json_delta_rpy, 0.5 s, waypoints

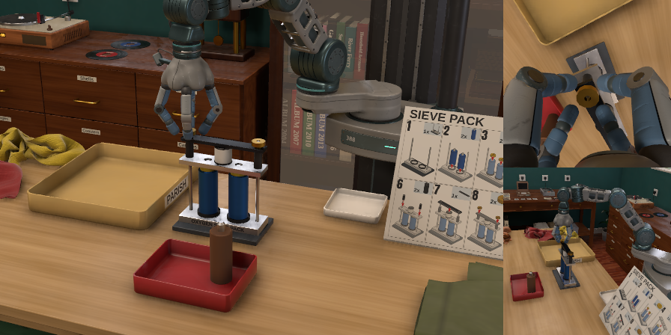R 632 -208 231, 0 0 -100, -52 85 0, 41, tips 0 -30 157, 30 0 157, 0 30 157, -30 0 157. Base. Camera 1859 668 777, -79 -46 -39, -51 86 1

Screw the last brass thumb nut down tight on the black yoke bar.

{"arm": {"position": {"x": -0.3, "y": 0.2, "z": -1.6}, "rotation": {"roll": -0.3, "pitch": -0.3, "yaw": 22.8}, "thumb": {"thumb_x": 0.0, "thumb_y": -0.1, "thumb_z": 0.0}, "index": {"index_x": -0.2, "index_y": 0.0, "index_z": -0.2}, "middle": {"middle_x": 0.0, "middle_y": 0.7, "middle_z": 0.2}, "ring": {"ring_x": -0.7, "ring_y": 0.0, "ring_z": 0.2}}}
